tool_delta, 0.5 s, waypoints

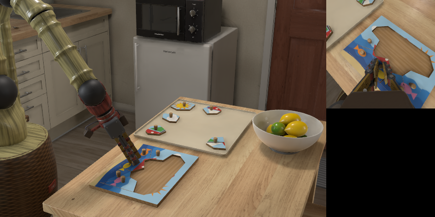R -99 702 1272, 43 89 13, 30 -1 -95, 13. Base. Camera 743, 0 38 92, 100 0 0

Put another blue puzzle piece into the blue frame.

R499499500501500501513 B500500500
